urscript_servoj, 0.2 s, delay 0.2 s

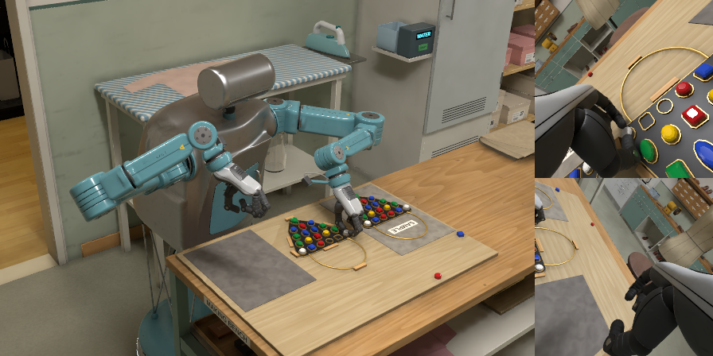R joints 145 76 -88 129 97 -87 44, 450 -288 1026, 0 0 -100, 98 19 0, 21, tips 17 21 107, 17 72 108, 6 44 74. L joints 103 32 -86 121 52 -84 75, 530 62 839, 0 0 -100, -97 24 0, 6, tips 18 -31 107, 18 -60 109, 7 -45 62. Torso joints 139. Base. Camera 1322 -1333 1842, -54 70 -46, 79 62 1
servoj([2.5364, 1.3335, -1.5378, 2.2486, 1.6852, -1.5175, 0.7599]) # right
rq_move(199) # right
set_thumb([0.017, 0.021, 0.107]) # right
set_index([0.017, 0.072, 0.108]) # right
set_middle([0.006, 0.044, 0.074]) # right
servoj([1.7990, 0.5647, -1.4930, 2.1106, 0.9147, -1.4647, 1.3122]) # left
rq_move(239) # left
set_thumb([0.018, -0.031, 0.107]) # left
set_index([0.018, -0.060, 0.109]) # left
set_middle([0.007, -0.045, 0.062]) # left
set_torso([0.139])
set_base([0.000, 0.000, 0.0000])

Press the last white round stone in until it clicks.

rq_move(198) # right
set_index([0.017, 0.071, 0.108]) # right
servoj([1.8133, 0.5440, -1.4735, 2.0543, 0.9414, -1.4587, 1.2731]) # left
rq_move(227) # left
set_thumb([0.018, -0.028, 0.107]) # left
set_index([0.017, -0.065, 0.108]) # left
set_middle([0.007, -0.044, 0.068]) # left
set_base([0.000, 0.000, 0.0002])
